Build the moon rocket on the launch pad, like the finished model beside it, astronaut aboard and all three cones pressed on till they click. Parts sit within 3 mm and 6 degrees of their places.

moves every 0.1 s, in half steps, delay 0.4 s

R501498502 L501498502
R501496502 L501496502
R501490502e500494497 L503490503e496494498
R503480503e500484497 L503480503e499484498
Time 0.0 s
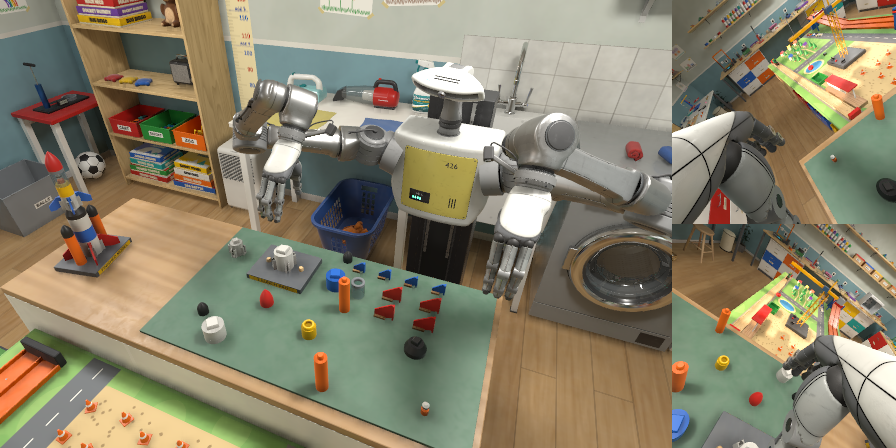C536 R470642467500600501456501410104t509490633i525612635m507613635r489613631e435634549 L572629395500600500545500590104t509510633i525388635m507387635r489387631e662621431

R503470503e500474497 L503470503e499474498
R503462503e500466497 L503464503e496466498
R501456502e501460494 L501456502e495460497
R501448502e501454494 L501448502e493454498
R501442502e502452493 L501442502e493452498
R501448502e502454496 L501448502e494456499
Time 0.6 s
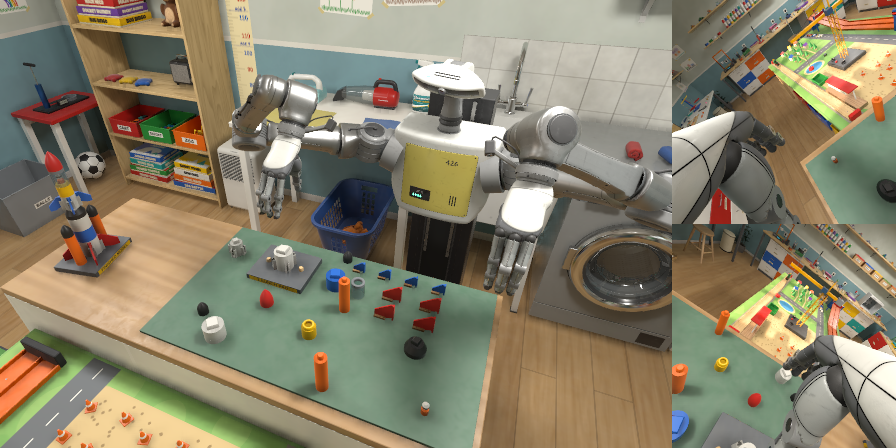C536 R470638467500600501456501410104t509490633i525612635m507613635r489613631e435630549 L572626395500600500545500590104t509510633i525388635m507387635r489387631e662617431

R501458502e500462497 L501456502e496462498
R501460502e500464497 L501460502e496464498
R501462502e499466496 L501464502e497466497
R503460503e500462497 L503460503e497462497
R503456503e500458497 L503456503e496458498
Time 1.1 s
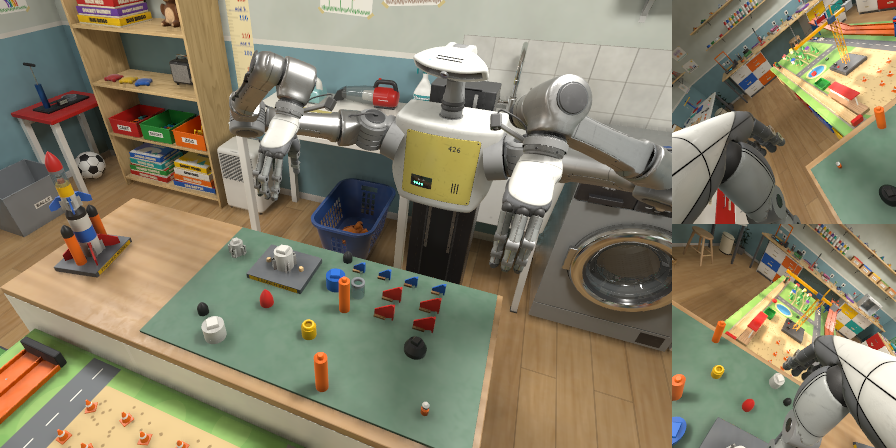C536 R470626467500600501456501410104t509490633i525612635m507613635r489613631e435618548 L572613395500600500545500590104t509510633i525388635m507387635r489387631e661606431

R503454503e500458497 L503454503e496458498
R501454502e501460494 L501454502e496458498
R501456502e499460496 L501454502e496458498
R501454502e500458497 L501454502e496458498
R501456502e500458497 L503456503e496460498
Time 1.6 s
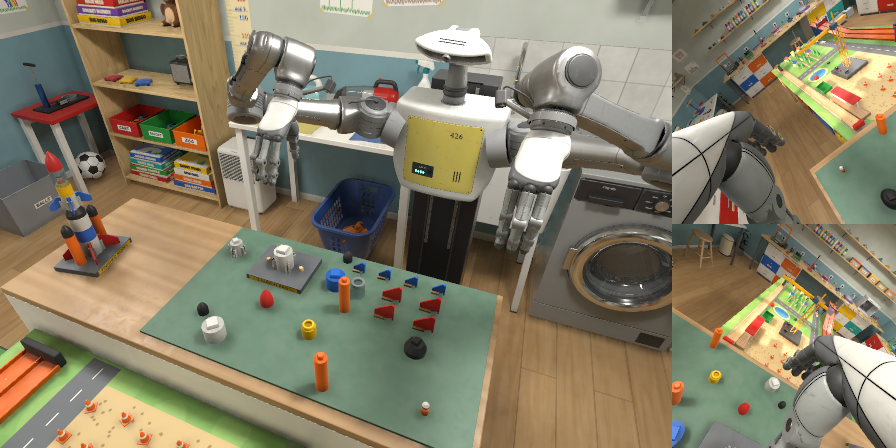C536 R470615467500600501456501410104t509490633i525612635m507613635r489613631e435608548 L572603395500600500545500590104t509510633i525388635m507387635r489387631e662595431

R503456503e500460497 L503458503e496462498
R503458503e499462496 L503458503e496462498
R501456502e501460494 L501456502e495460497
R501454502e501458494 L501454502e495456497
R501454502e500456497 L500454503e496456498
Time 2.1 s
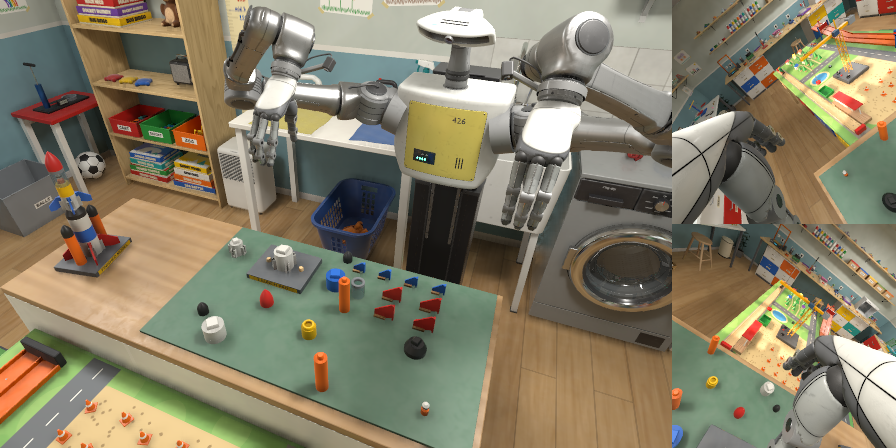C536 R470604467500600501456501410104t509490633i525612635m507613635r489613631e435597548 L572591395500600500545500590104t509510633i525388635m506387635r489387631e662584431

R503454503e500458497 L501454504e496458498
R503456503e500460497 L503456503e496460498
R503458503e499462496 L503458503e496462498
R501458502e500462497 L501458502e496460498
R501458502e501460494 L501456502e496462498
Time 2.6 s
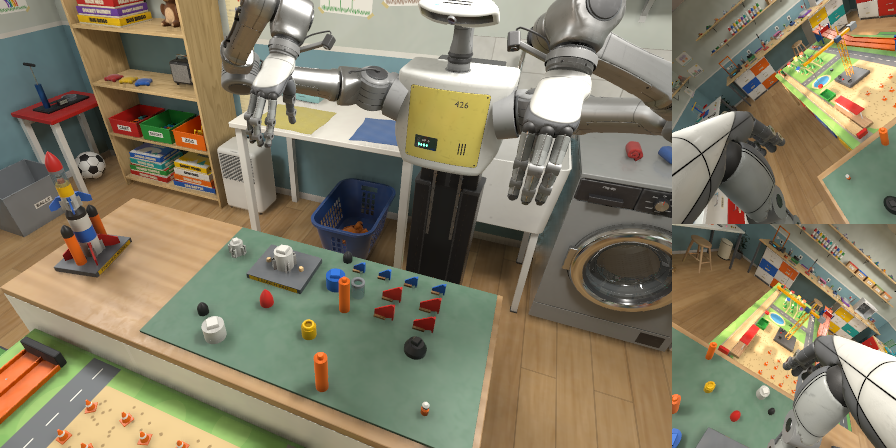C536 R470593466500600501456501410104t509490633i525612635m507613635r489613631e435586548 L572580395500600500545500590104t509510633i525388635m507387635r489387631e662573431

R501456502e499460496 L503456503e496462498
R503456503e499460496 L503456503e496460498
R503458503e500462497 L503460503e497460497
R503466503e499464498 L501466502e500464497
R501474502e499472498 L501474502e500472497
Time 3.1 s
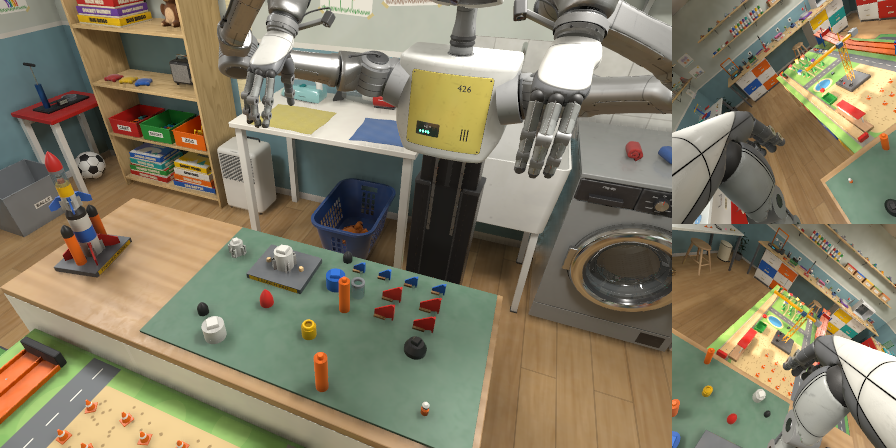C536 R470582466500600501456501410104t509490633i525612635m507613635r489613631e435575548 L572570395500600500545500590104t509510633i525388635m507387635r489387631e662562431

R501484502e500482497 L503484503
Re500496497
hold
hold
R503496503 L501496502
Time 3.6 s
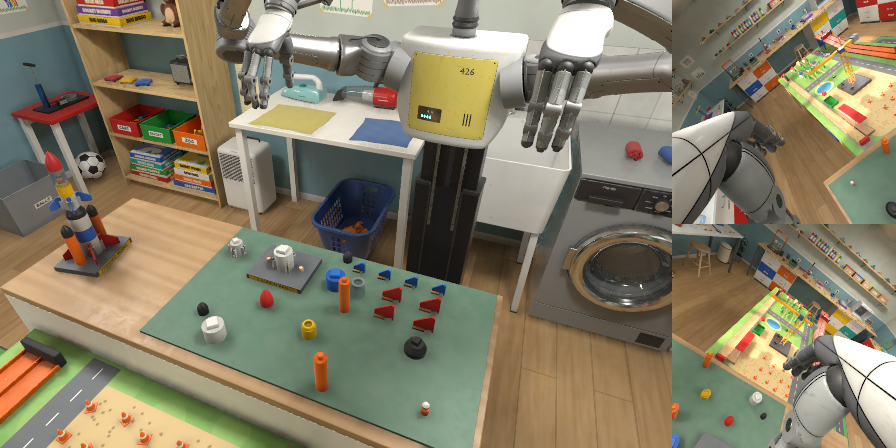C536 R470573467500600501456501410104t509490633i525612635m507613635r489613631e435565549 L572560395500600500545500590104t509510633i525388635m507387635r489387631e662552431

hold
B498499501
B490492506
B478483514
B469475521
B469475521
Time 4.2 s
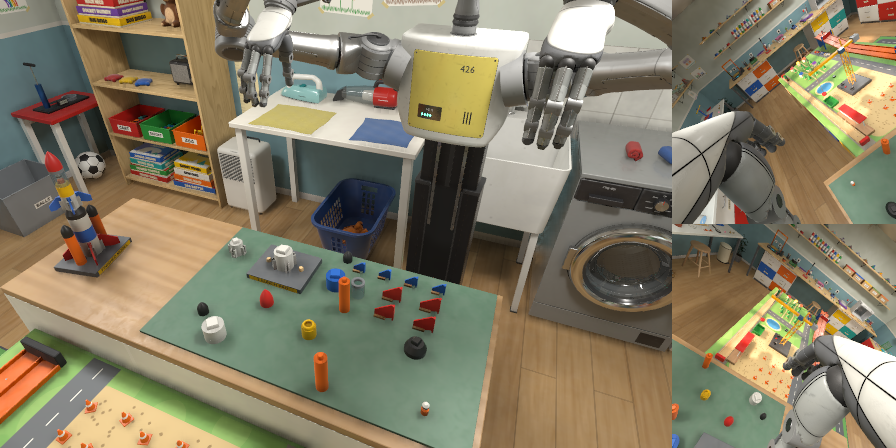C536 R470573467500600501456501410104t509490633i525612635m507613635r489613631e435564549 L572560395500600500545500590104t509510633i525388635m507387635r489387631e662552431

B476480516
hold
hold
hold
hold
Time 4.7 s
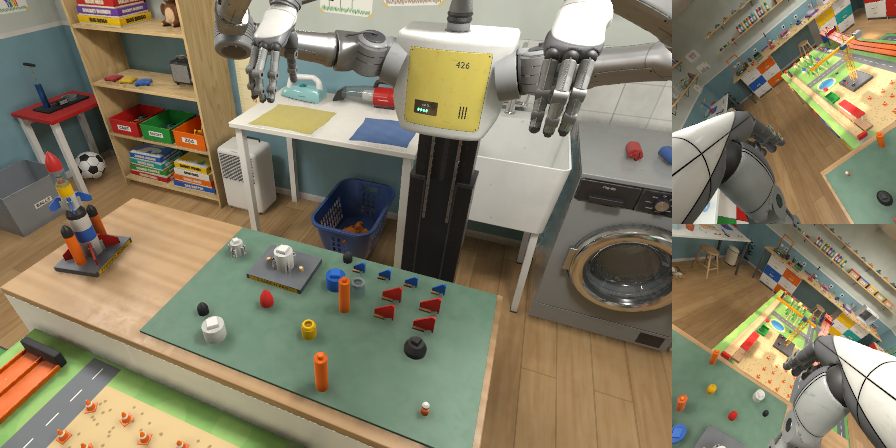C536 R472572475500600501460501408104t509490633i525612635m507613635r489613631e433564555 L578560408500600500540500592104t509510633i525388635m506387635r489387631e666551448

hold
hold
hold
hold
hold
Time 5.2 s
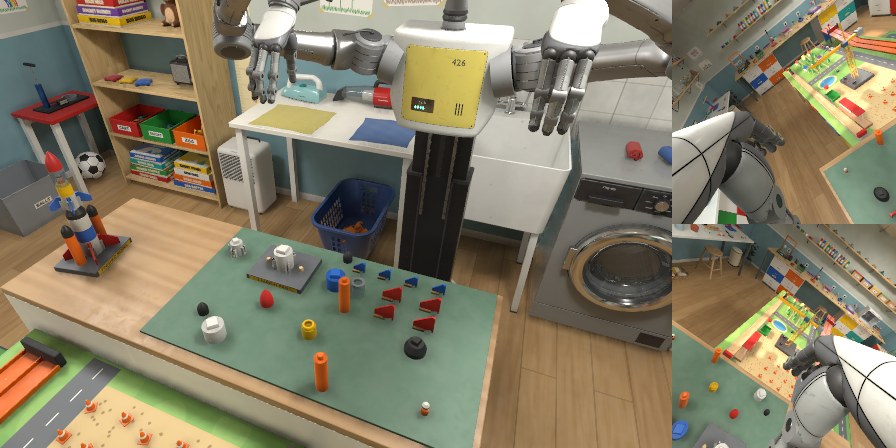C536 R472574473500600502461502408104t509490633i525612635m507613635r489613631e432564555 L579562408500600501539499592104t509510633i525388635m506387635r489387631e666552452

hold
hold
E491507
E473523
E454539
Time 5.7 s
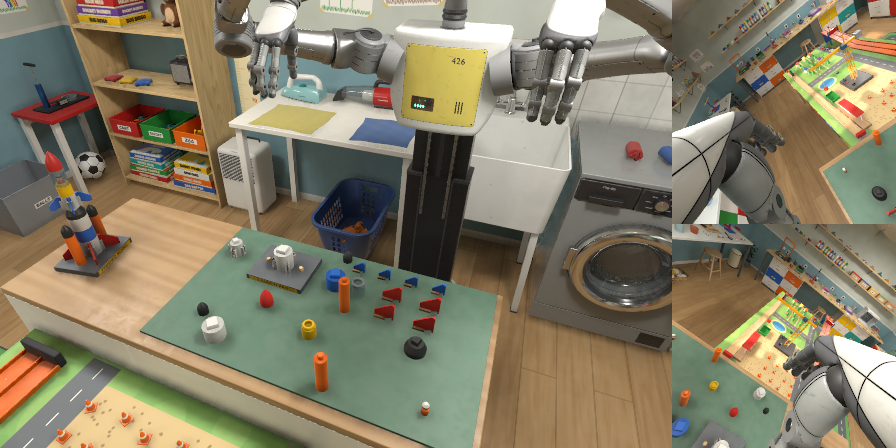C536 R472572477500600500461501408104t509490633i525612635m507613635r489613631e432564556 L579559412500600500539500592104t509510633i525388635m507387635r489387631e666552452

E451542
E464530
hold
hold
hold
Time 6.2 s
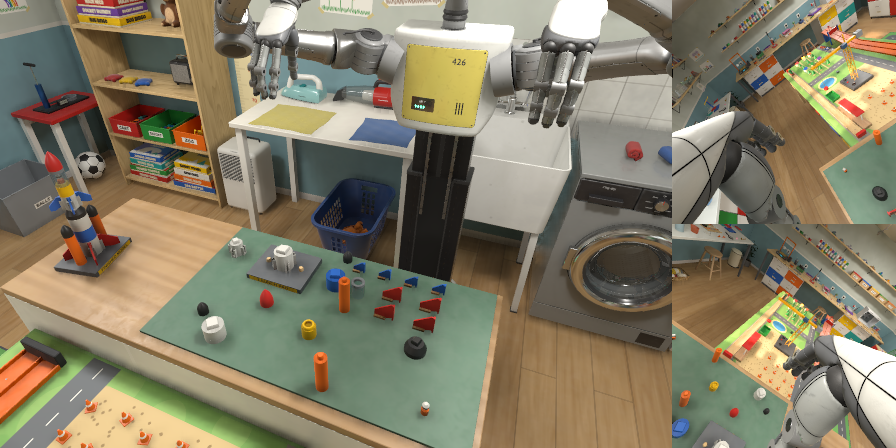C536 R472572476500600501461501408104t509490633i525612635m507613635r489613631e432564556 L579560411500600500539500592104t509510633i525388635m507387635r489387631e666551452

hold
hold
hold
hold
R506502500500500497500
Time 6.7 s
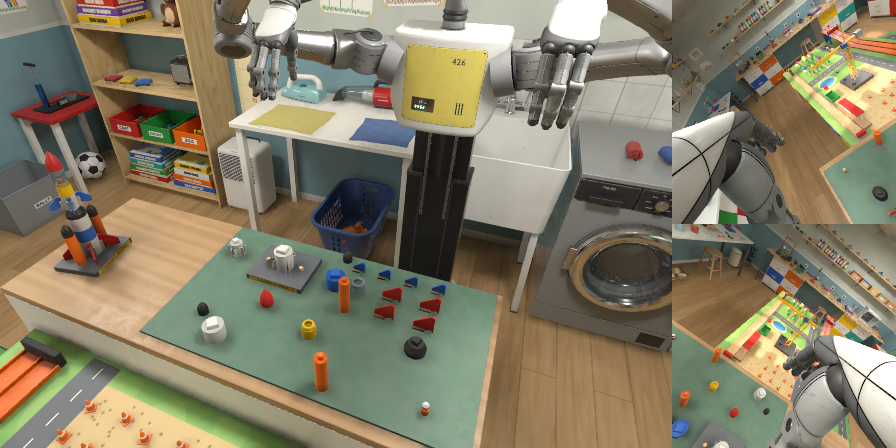C536 R472573476500600501461501408104t509490633i525612635m507613635r489613631e432564556 L579560411500600500539500592104t509510633i525388635m507387635r489387631e666551452

R514506500498502490500
R525510496495504482500e497512500
R539516493495504470500e499514499
R552520491496506461500e496520502
R563522491497510451500e496526499
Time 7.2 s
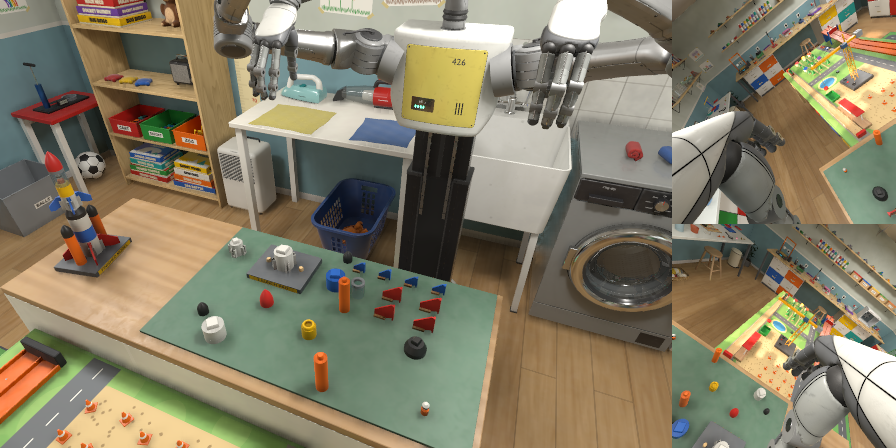C536 R472573476501600501461501408104t509490633i525612635m507613635r489613631e432564556 L579560411500600500539500592104t509510633i525388635m506387635r489387631e666551452

R572520491497516439500e496534499
R582516492502520428500e494534503
R586508496507524416500e493540507
R586496496515530405500e495544506
R581486496523536396500e493550510
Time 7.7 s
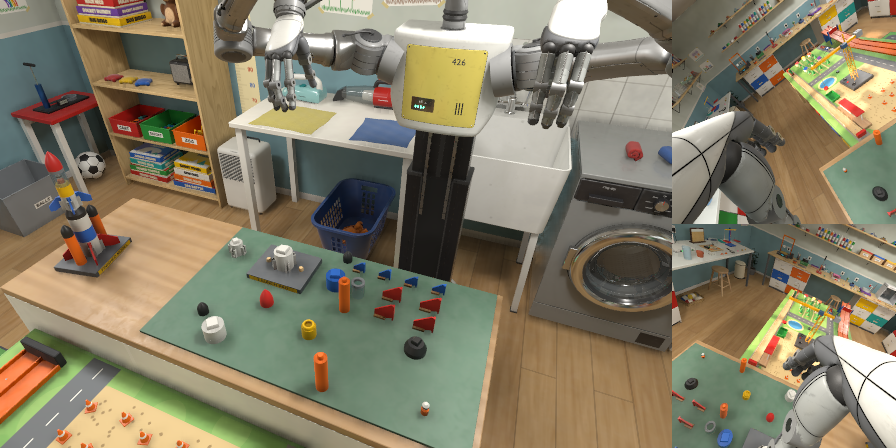C536 R484577473528596497458509410104t509490633i525612635m507613635r489613631e431568556 L579560411500600500539500592104t509510633i525388635m507387635r489387631e666552452

R571474495534540387500e495554511
R553464490544544380500e493556516
R531456482555546374500e496556516
R503458473566548370500e496556521
R475468463576548366500e499558521
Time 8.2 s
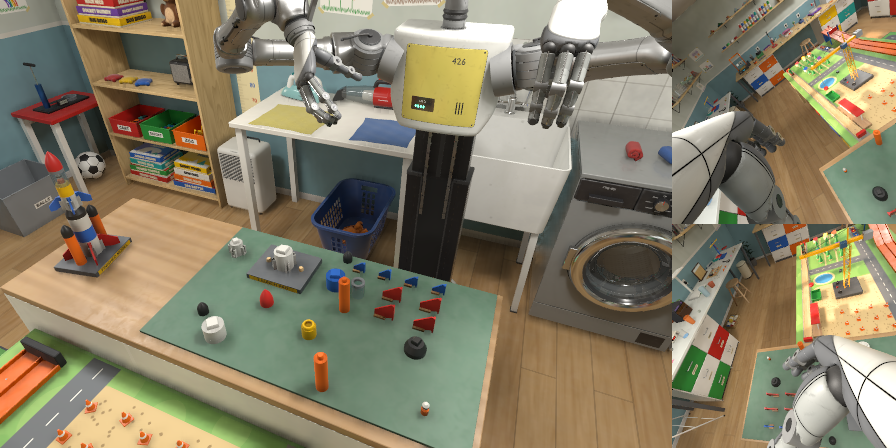C536 R507577471584552489459550424104t509490633i525612635m507613635r489613631e429578559 L579560411500600500539500592104t509510633i525388635m507387635r489387631e666551452

R450482454585548363500e498558528
R428504449590546360500e501560528
R410532446593544360500e502560530
R399562447594542358500
R395588454593542360500
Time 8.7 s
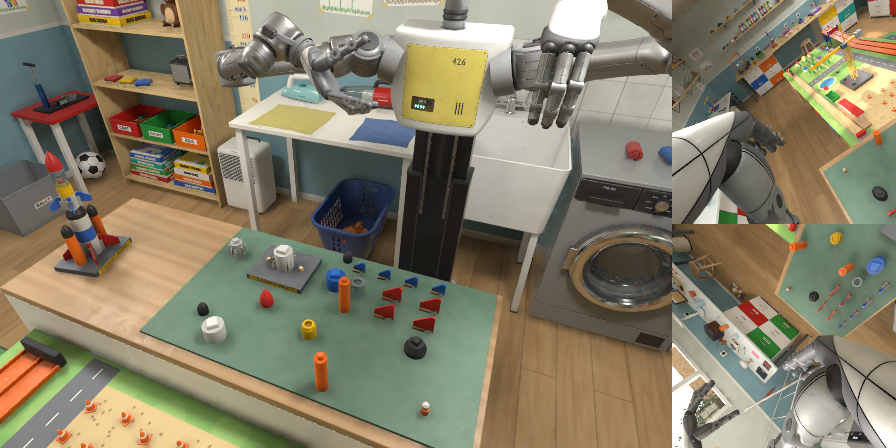C536 R513564463581466452523593472104t509490633i525612635m507613635r489613631e428590564 L579560411500600500539500592104t509510633i525388635m507387635r489387631e666551452

R396612465589544364500
R404630479583544370500
R413646493576546374500
R425650507572546382500e508542532
R438650519566546392500e507530531
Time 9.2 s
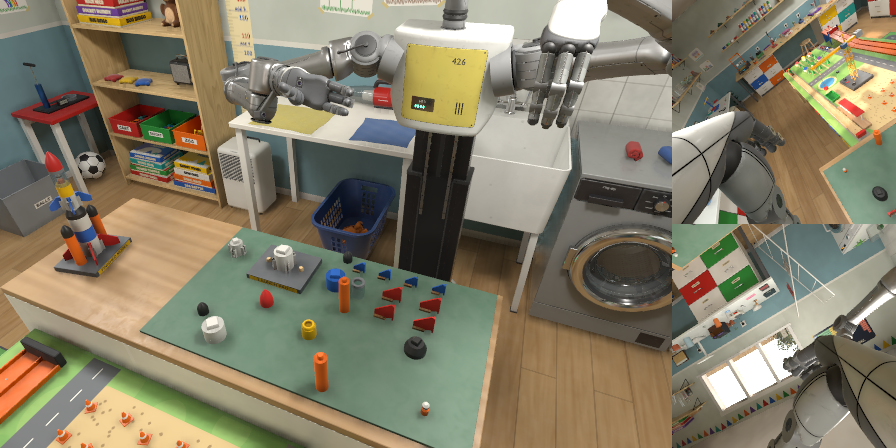C536 R487575447502478402599515499104t509490633i525612635m506613635r489613631e429603573 L579560411500600500539500592104t509510633i525388635m507387635r489387631e666551452

R451644529560548403500e507524525
R463634537552546415500e508526524
R473620541547544426500e506520522
R480602542540538439500e506516517
R489584539534534452500e505512513
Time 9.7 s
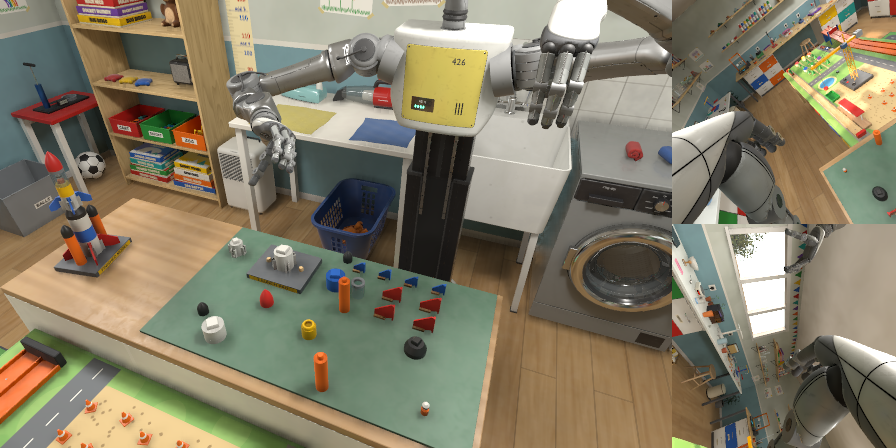C536 R465614446485557419557438446104t509490633i525612635m506613635r489613631e430613582 L579560411500600500539500592104t509510633i525388635m507387635r489387631e666552452

R494566533526526464500e505512510
R497546524518520475500e503508506
R499528516511512485500
R500510508
hold
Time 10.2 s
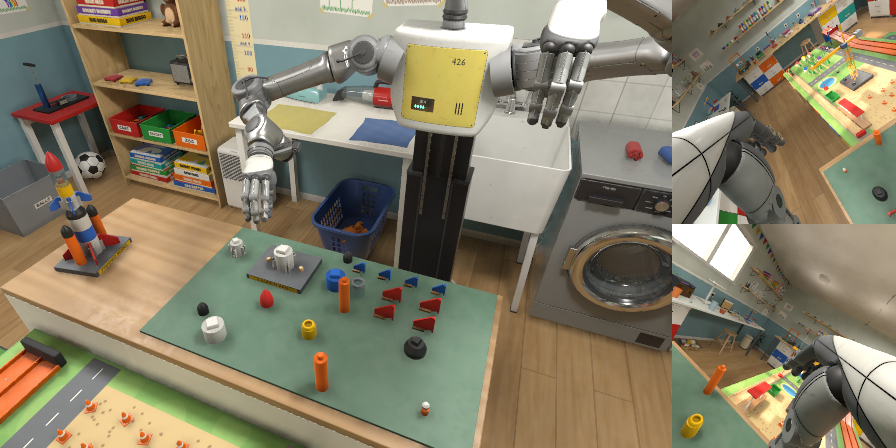C536 R458645457507586450493451413104t509490633i525612635m506613635r489613631e432618589 L579560411500600500539500592104t509510633i525388635m507387635r489387631e666552452

R501496501501500501500
hold
hold
Ri499500500m500494500r500499500
Ri496500500m499469495r499481501
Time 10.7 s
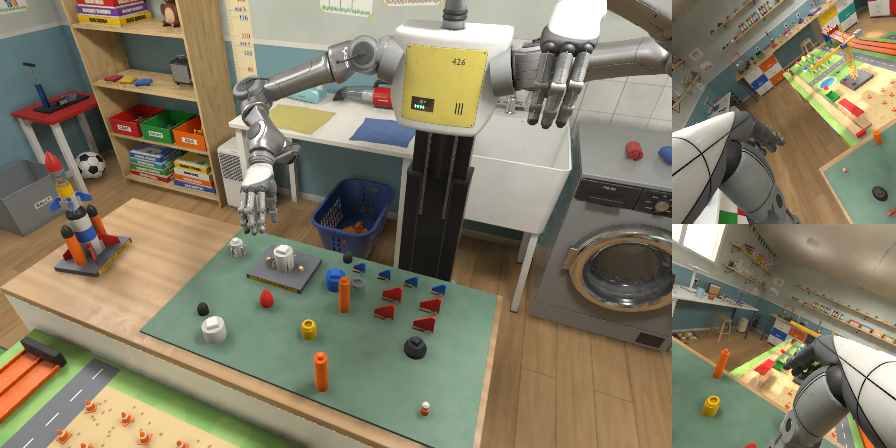C536 R458652460514589457478460411104t509490633i525612635m506613635r489613631e432619590 L579560411500600500539500592104t509510633i525388635m506387635r489387631e666552452

Ri494500500m499444473r499449488
Ri493500500m500446455r500435456
Rm501470454r501455447
Rm501491473r502484460
Rr501498484
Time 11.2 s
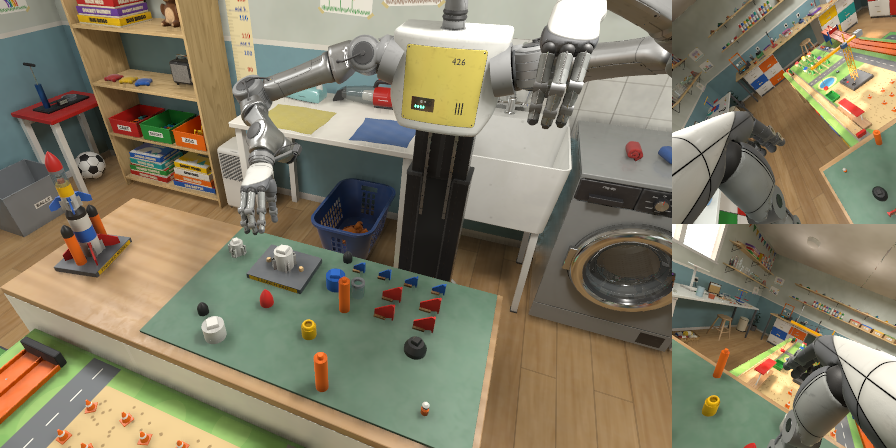C536 R458652460514589458478461411100t509490633i523612635m506601635r488608632e432618590 L579560411500600500539500592104t509510633i525388635m507387635r489387631e666552452

Rm500500497r501499493
Rr500501495
Rm500500499
hold
R503498503t501503501i500497501
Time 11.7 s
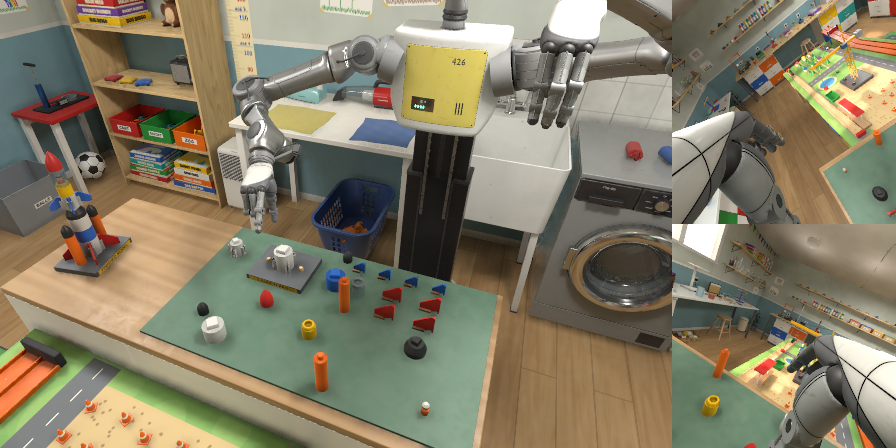C536 R458652460514589458478461411073t509490633i517612634m506547582r489543576e432618590 L579560411500600500539500592104t509510633i525388635m507387635r489387631e666552452

R511502500t501506501i500491502
R525508493501502499500t502509501i500488501
R543514486506502500500t502510500i500488500
R557518480508504500500t502509500i500490500
R564522475511504500500t502509500i500490500
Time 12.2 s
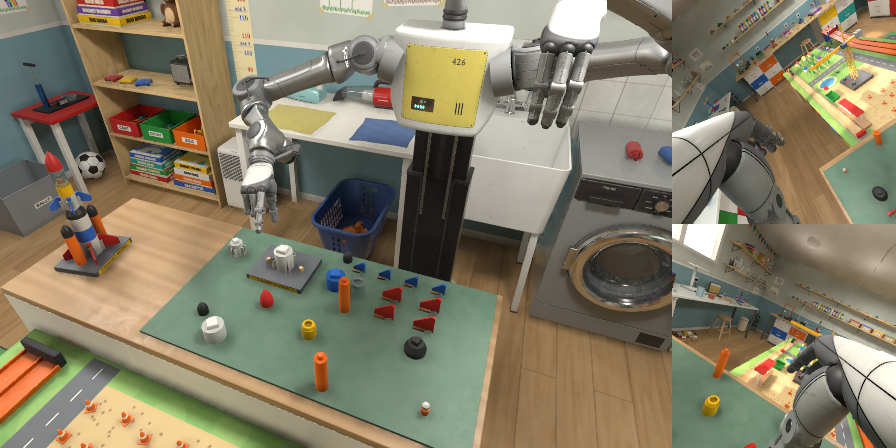C536 R458652460514589458478461411071t509491633i517610635m506547580r489544571e432618590 L579560411500600500539500592104t509510633i525388635m507387635r489387631e666552452

R568522474511506500500t502509500i500490500
R570522475511506500500t502510500i500490500
R569524476511506500500t502510500i500490500
R569524476511504500500t502509500i500489500e527530430
R569524476513504501500t501508500i499489500e530526427
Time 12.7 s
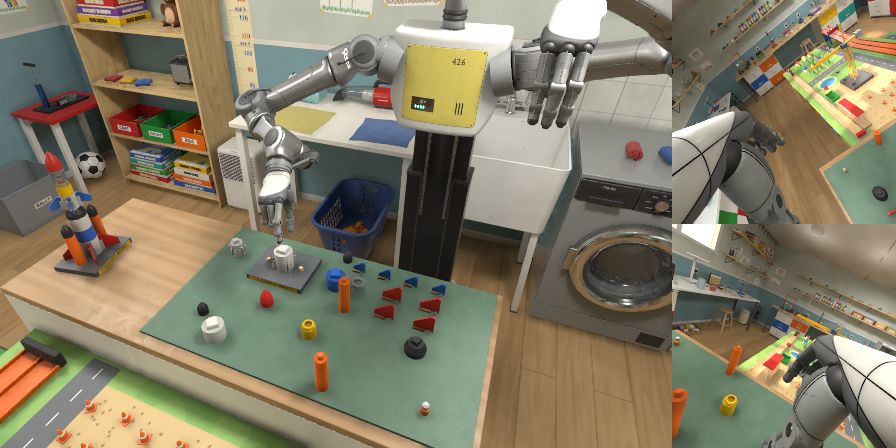C536 R470657456513592463476467409046t511507634i517591636m506547580r489544571e435626581 L579560411500600500539500592104t509510633i525388635m507387635r489387631e666552452

R567522475513506501500t501507500i500489500e534526425
R567522475511506500500t501508500i500494500e540526428
R568524474511506500500t501509500i500494500e542526429
R567524475510504501500t502510500
R567524475511504502500t500508498i501488497m500500499r500500499
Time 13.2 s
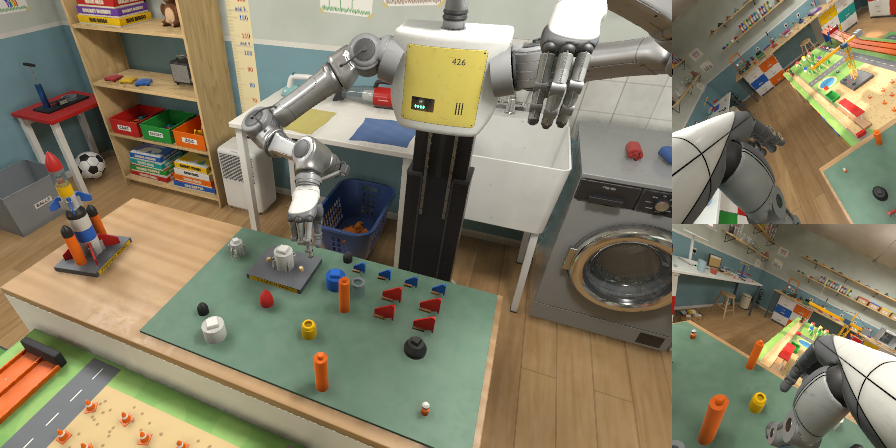C536 R488664449512595473471477407024t514521634i516575636m507547580r489544571e442635564 L579560411500600500539500592104t509510633i525388635m507387635r489387631e666551452

R567522475513506501500t500499500i500499500m500500501r500499500
R569524476511506500500t500500501i500502500m500500501
R567526478511504500500t500505499i501497499m500499500r499500500e553510440
R566528477511504502500t502521493i503480492m500500497r500501497e553508440
R563530477511504502500t500501500i499503501m500500499r500501500e556508443
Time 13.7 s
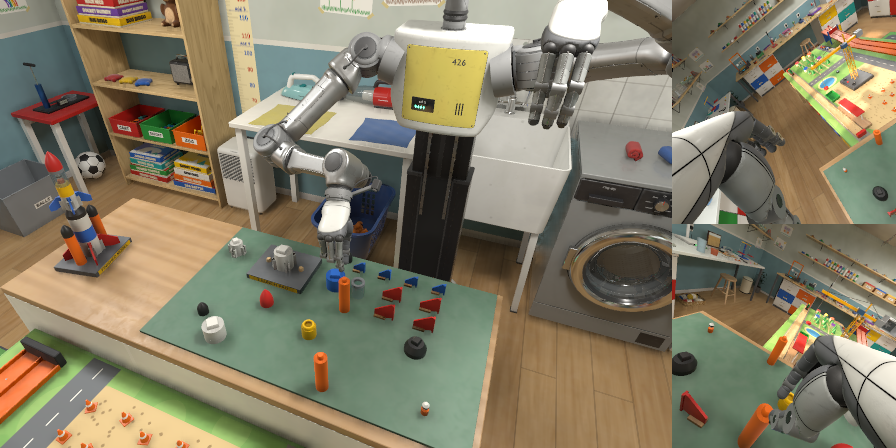C536 R505670442510598482467486407005t516534633i517562634m507547580r489544571e453642547 L579560411500600500539500592104t509510633i525388635m507387635r489387631e666552452

R562536478510506501500m500500501e558512450
R555540480510506501500i498511503e557510457
R541542486508504500500
R525538493
R513526498500500500500
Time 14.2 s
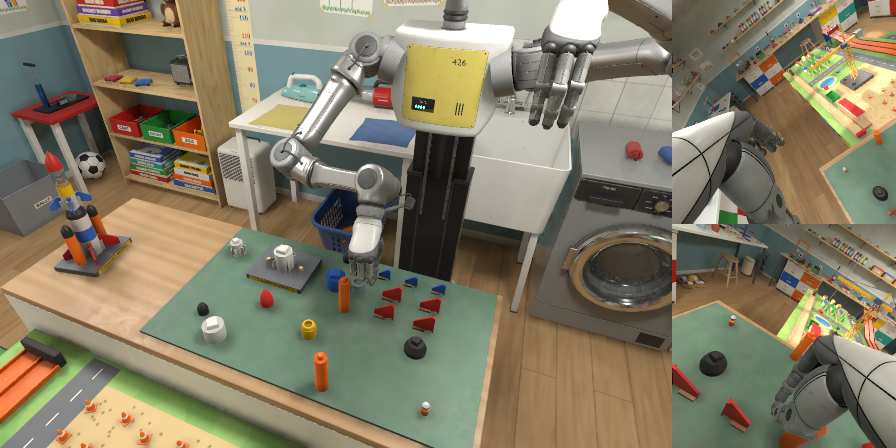C536 R522678436509599492463496407000t517540633i518560634m507547579r489544570e467645531 L579560411500600500539500592104t509510633i525388635m507387635r489387631e666552452

hold
hold
hold
hold
hold
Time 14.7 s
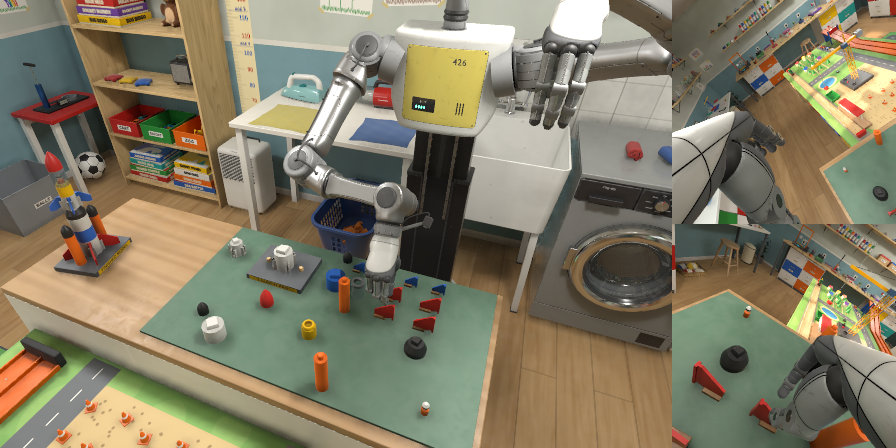C536 R530687433508600497460500408006t516535634i517566635m507547581r489544571e477648525 L579560411500600500539500592104t509510633i525388635m506387635r489387631e666552452

R499498504
R497496506
R497496506
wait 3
R497502503
R496508502
